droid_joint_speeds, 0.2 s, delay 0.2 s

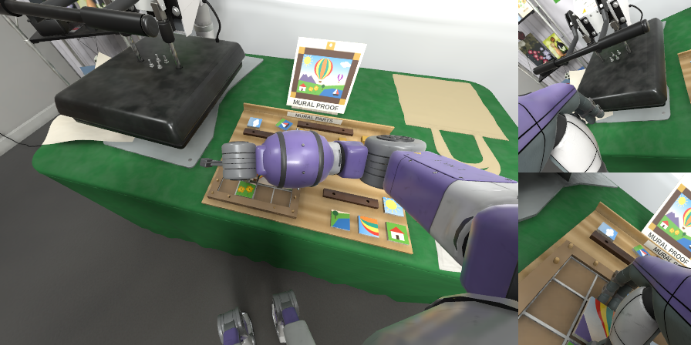R joints 77 29 -80 111 18 -103 103, 474 -82 35, 0 0 -100, 86 -51 0, 48, tips 15 15 124, 24 78 125, 6 78 126, -10 42 56. L joints 108 66 -28 138 92 -115 62, 357 239 408, 0 0 -100, -100 0 0, 96, tips 15 12 123, 21 -106 124, 4 -106 125, -13 -107 122. Torso joints 420. Base. Head -16 57. Camera 158 -19 520, 53 -15 -84, -28 -96 0

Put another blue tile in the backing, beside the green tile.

[0.02, 0.00, 0.02, 0.03, 0.02, -0.03, -0.01, 0.44, 0.000, -0.012, 0.001, 0.000, 0.013, 0.001, 0.000, 0.012, 0.001, 0.000, 0.000, 0.000, 0.00, 0.00, 0.00, 0.00, 0.00, 0.00, 0.00, 0.00, 0.000, 0.000, 0.000, 0.000, 0.000, 0.000, 0.000, 0.000, 0.000, 0.000, 0.000, 0.000, 0.000, 0.000, 0.000, 0.00, 0.00, 0.00]
